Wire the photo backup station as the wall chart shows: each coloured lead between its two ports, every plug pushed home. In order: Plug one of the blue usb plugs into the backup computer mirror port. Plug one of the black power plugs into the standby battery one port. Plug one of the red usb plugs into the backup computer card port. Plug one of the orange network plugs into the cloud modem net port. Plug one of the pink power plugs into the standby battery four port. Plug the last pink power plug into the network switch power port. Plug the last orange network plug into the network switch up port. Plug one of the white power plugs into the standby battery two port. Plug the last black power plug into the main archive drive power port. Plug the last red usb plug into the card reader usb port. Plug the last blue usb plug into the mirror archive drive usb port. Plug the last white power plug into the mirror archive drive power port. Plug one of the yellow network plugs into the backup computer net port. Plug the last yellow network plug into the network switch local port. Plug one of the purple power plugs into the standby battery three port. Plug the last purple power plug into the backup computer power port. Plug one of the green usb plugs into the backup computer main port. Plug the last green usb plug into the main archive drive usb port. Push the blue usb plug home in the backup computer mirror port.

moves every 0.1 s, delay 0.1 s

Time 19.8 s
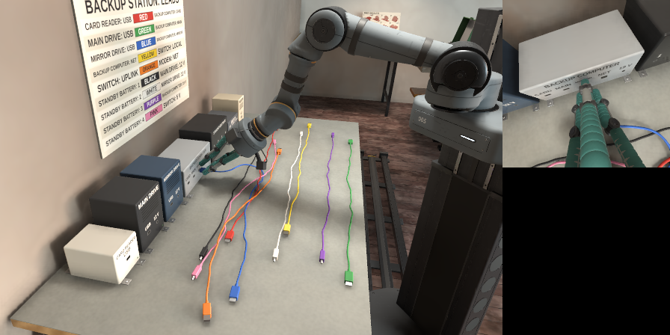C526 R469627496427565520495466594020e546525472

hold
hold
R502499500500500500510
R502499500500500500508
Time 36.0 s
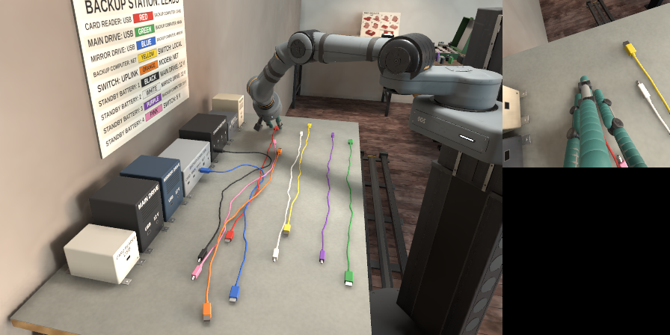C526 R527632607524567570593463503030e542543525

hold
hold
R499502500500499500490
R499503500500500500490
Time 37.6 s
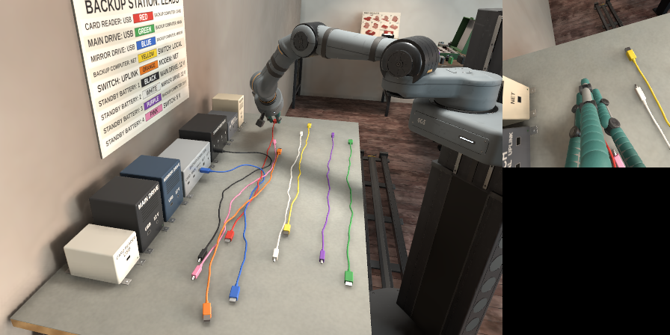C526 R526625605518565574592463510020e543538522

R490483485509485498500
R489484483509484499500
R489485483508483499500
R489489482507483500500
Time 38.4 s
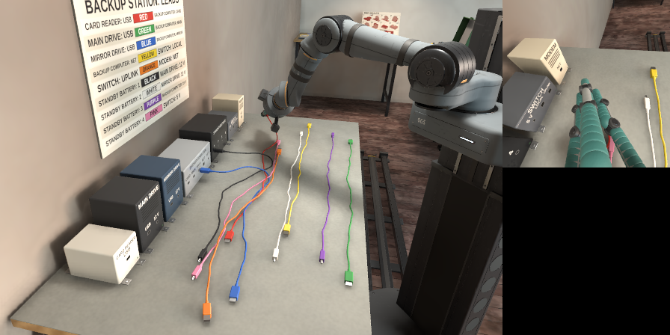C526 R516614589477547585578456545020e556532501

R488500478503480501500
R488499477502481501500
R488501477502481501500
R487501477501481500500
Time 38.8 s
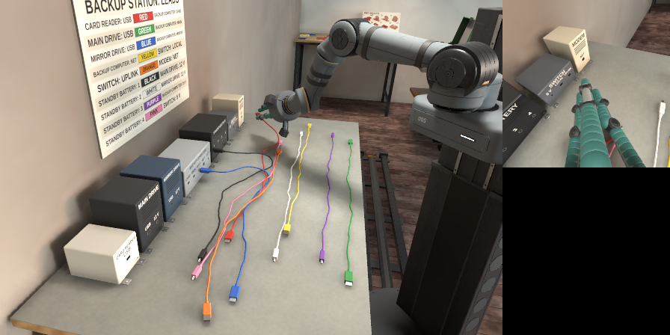C526 R511614580454543577563455563020e565533497

R488501475500480499500
R488500475499480499500
R489500475499480499500
R489500475499480498500
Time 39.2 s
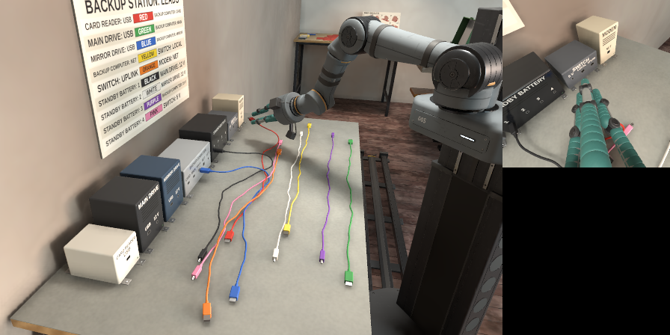C526 R506614569434544561543455578020e572532498

R489500475499480499500
R489501475498480499500
R489501474498480499500
R489500470499481498500
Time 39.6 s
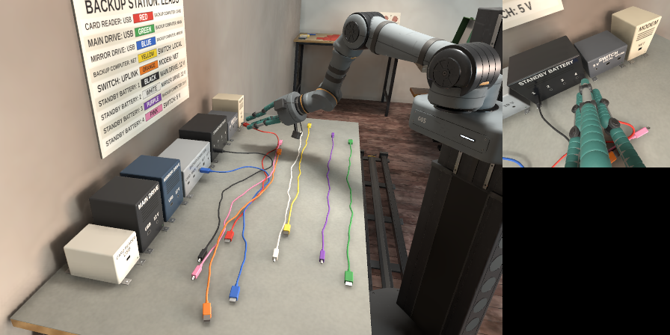C526 R502614558420546539518456588020e575530503

R489500465500482498500
R488499457500482497500
R488500451499483497500
R488500448499484497500
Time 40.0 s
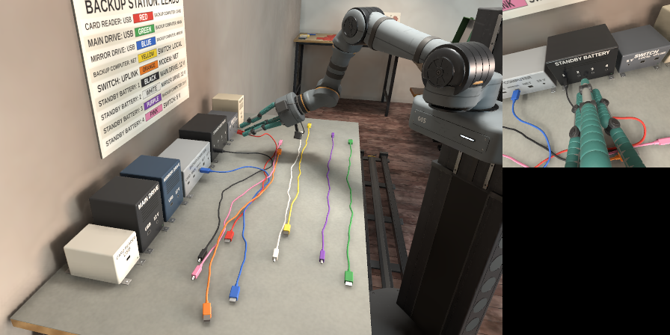C526 R497614541415550517492456589020e575527505

R488500446500484497500
R488500446500486496500
R488500447499490496500
R487499448499497496500
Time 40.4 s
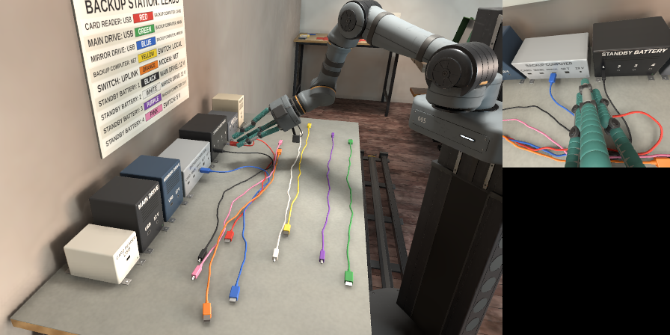C526 R492615518416554498471458586020e571523499

R488499449500505495500
R489498449500511495500e498488440
R490498450500514494500e499489436
R489498452500515494500
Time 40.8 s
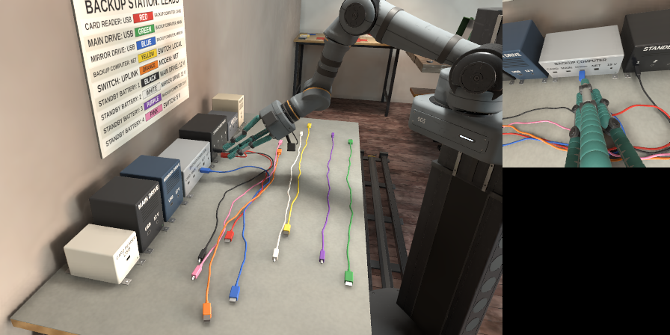C526 R486614495420560504475461589020e567518480

R487500455500515494500
R483504465500513496500
R479506476500509497500
R479509489
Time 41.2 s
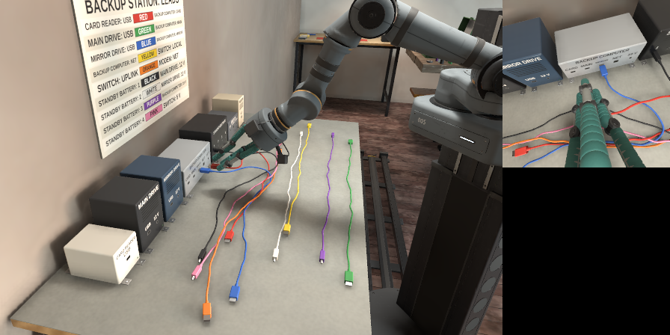C526 R480615478427566519490462592020e565516456

R482509499500502499500
R489505503
R495501501
hold
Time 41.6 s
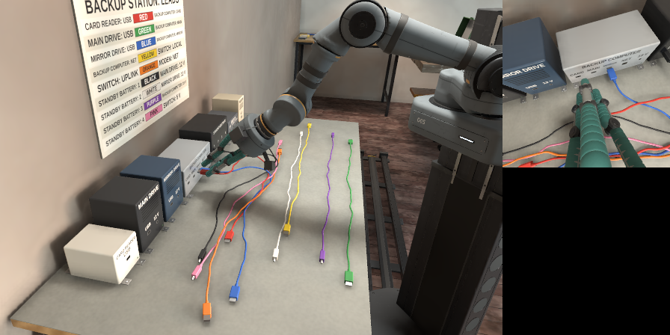C526 R474618477429567521492462592020e559520452

hold
R500500501
hold
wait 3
R497508497
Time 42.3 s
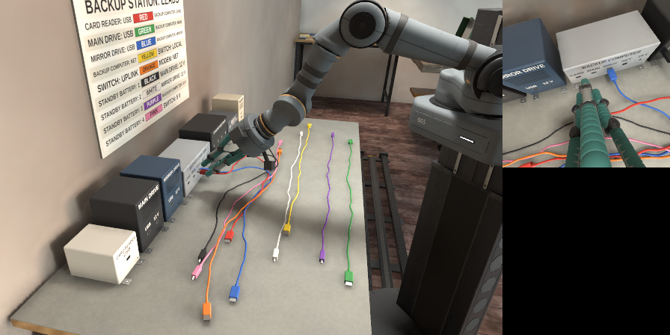C526 R474618477429567521492462592020e559520453

R495516495
R492518495
R491516496
R492510498
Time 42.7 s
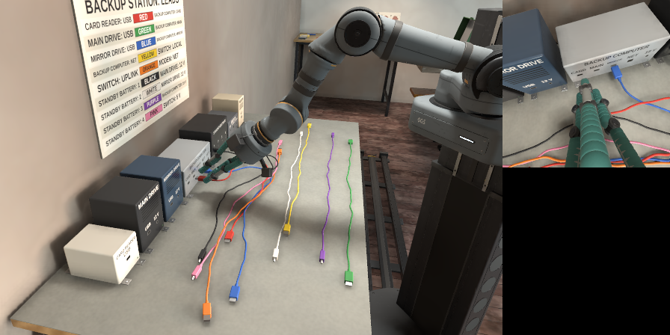C526 R471623475429567521492462592020e556525452

R493505499
R494502500
R494500501
R494500501
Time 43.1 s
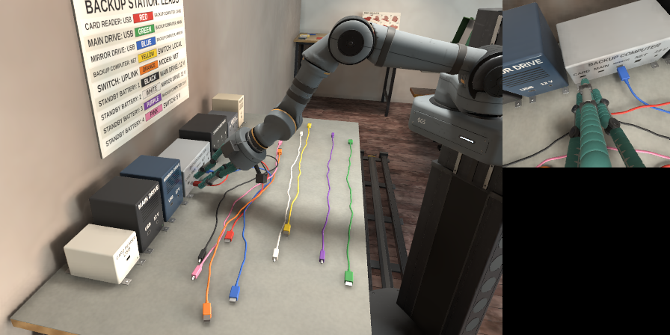C526 R468626475429567521492462592020e554529452

R494500501
R493500502
R491500502
R489500503
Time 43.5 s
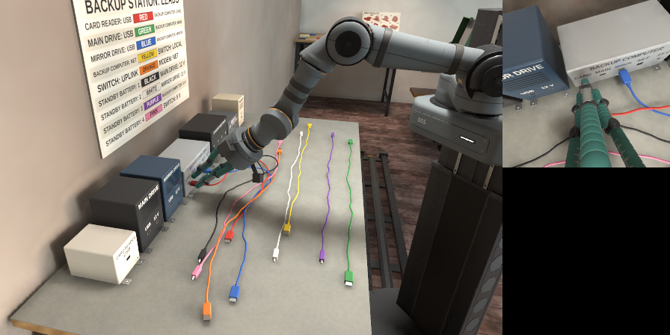C526 R466626475429567521492463592020e552529452

R488500503
hold
R492500502
hold
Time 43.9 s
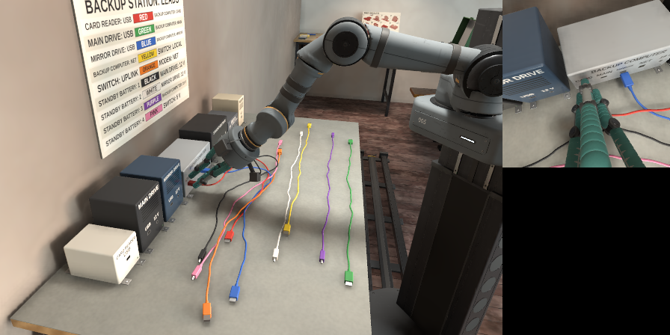C526 R465626475430568521491463593020e551529452

hold
R497499501
R501499500
R502499500
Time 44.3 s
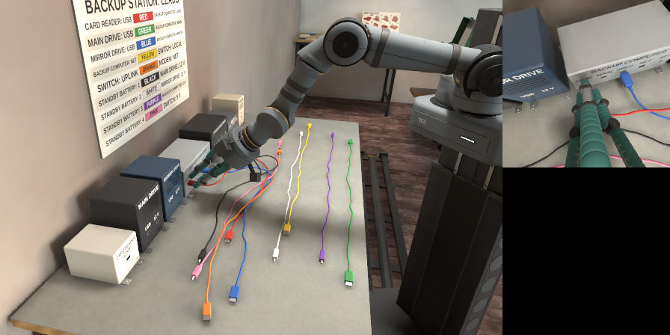C526 R465627476429568521491463592020e551529452

R502499500500500501500
hold
hold
R502499500500500500510
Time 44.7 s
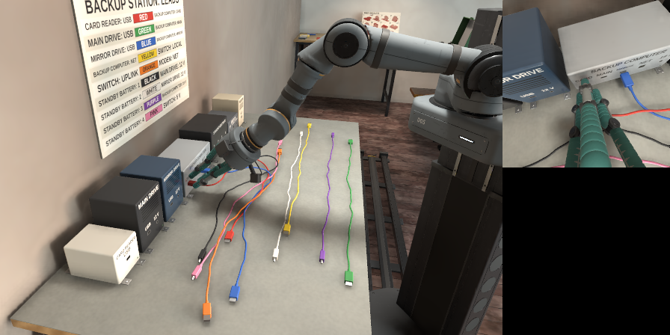C526 R465627476428567521492463592020e552530452

R502499500500500500508
hold
hold
hold
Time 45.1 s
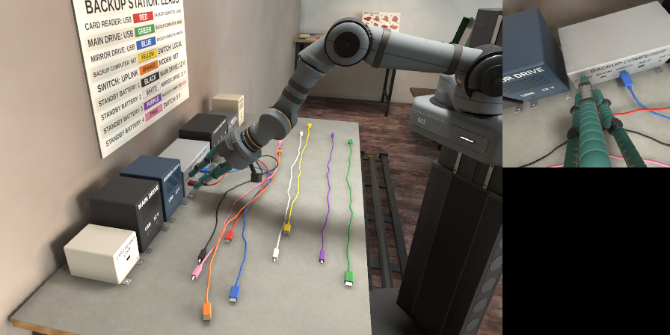C526 R465626475428567520492463592028e552529452

hold
hold
R510490498
R520480495
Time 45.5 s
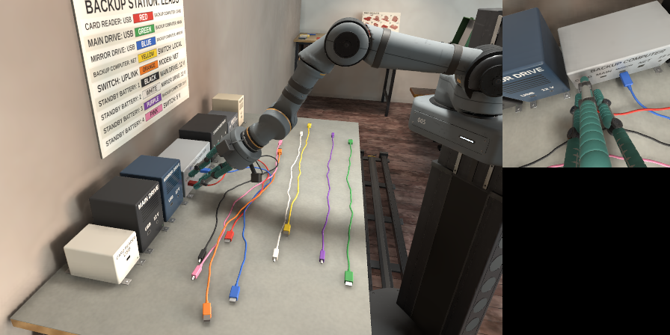C526 R466626475428567521492463592028e552530452

R523476490500498500500
R520479485500495500500
R513487478500490500500
R507494470500485500500
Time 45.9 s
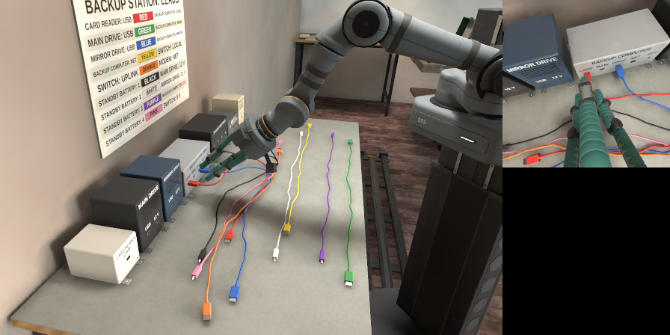C526 R475617470427566517487463592028e560520451

R503497465500482499500
R501498463500481499500
R501500462499481500500
R502500462499480500500
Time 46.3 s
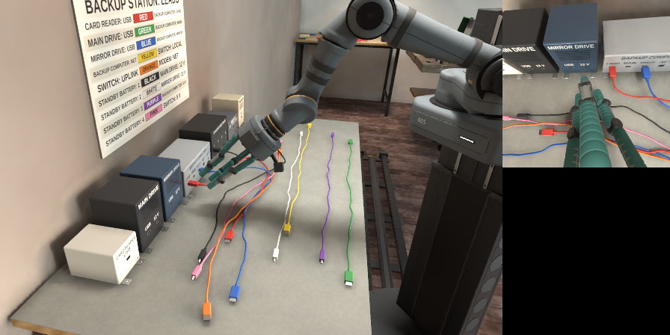C526 R476615455426567498464462585028e561516450

R502500462499480500500
R502500462499480500500
R502500462500480500500
R503500463500480500500
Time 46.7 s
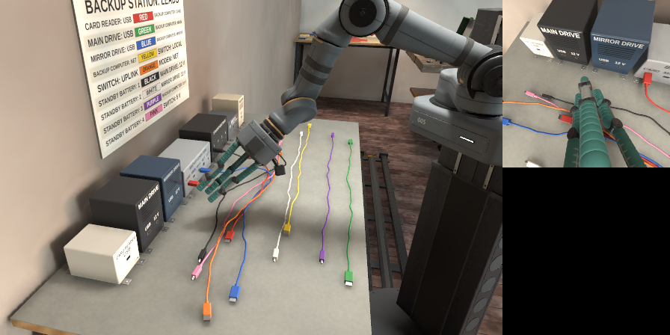C526 R477615439429567477441463572028e557514450

R503500463499480499500
R503500464499480499500
R502501465500480500500
R503501465500480500500
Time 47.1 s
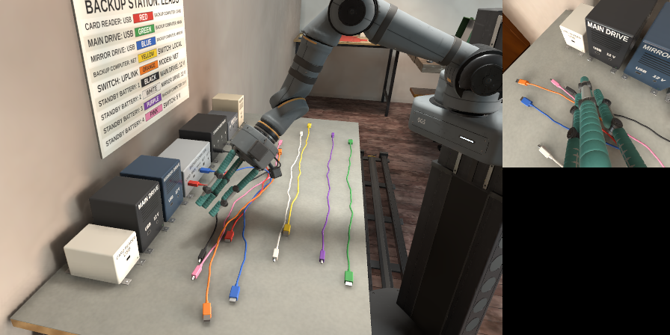C526 R478615424439567458423463552028e552514450

R503500465499481500500
R503499466499481500500
R503500466499480500500
R503500467500480500500e485511494
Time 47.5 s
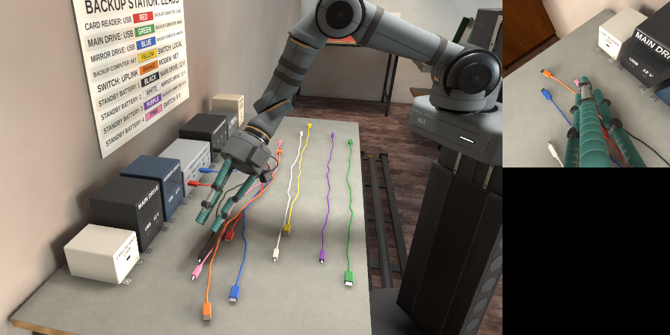C526 R479615408454567442411463527028e545515449

R503501467500481500500
R503503465500481500500
R503507464499481500500
R503511464499481500500
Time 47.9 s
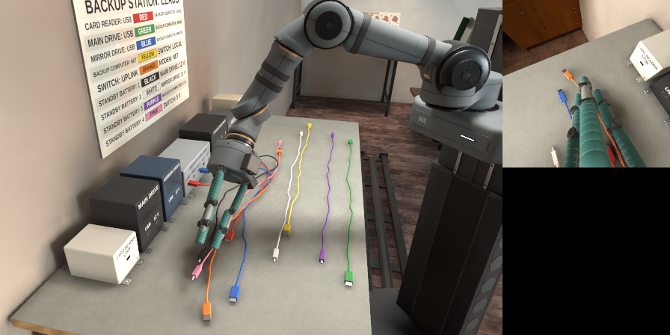C526 R480616393473567431407463500028e538520445

R503513464499482501500
R503513464500483501500
R503511470500486501500
R502508479499489500500
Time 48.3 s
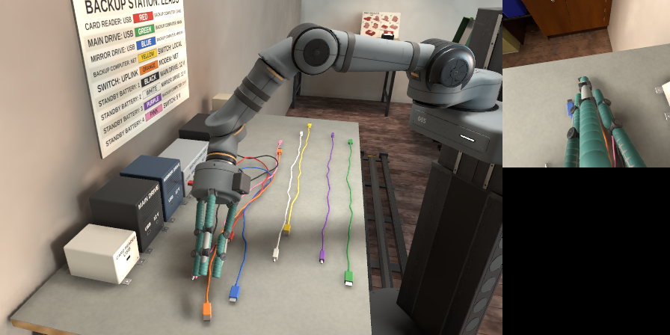C526 R482622378493567427410463475028e531531440

R500504489
R499501496
R499499498500500501500
hold
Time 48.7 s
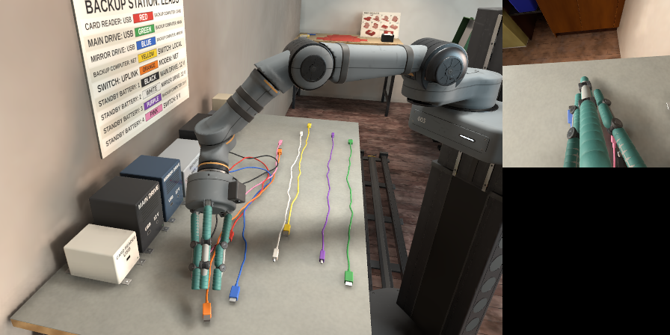C526 R482624374498567426412463469028e529538438

hold
hold
R501510499
R501520497
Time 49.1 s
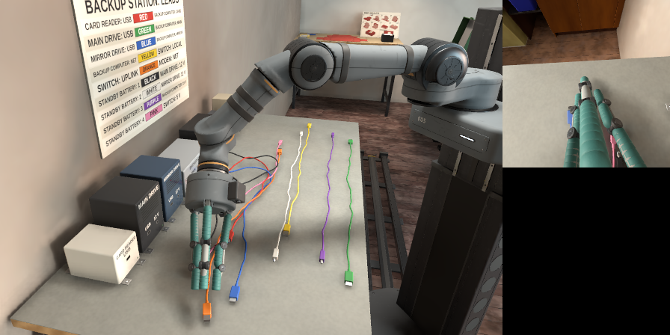C526 R482624373498567426413463469028e529538438

R501522497
R499517499
R500512500
R500509500
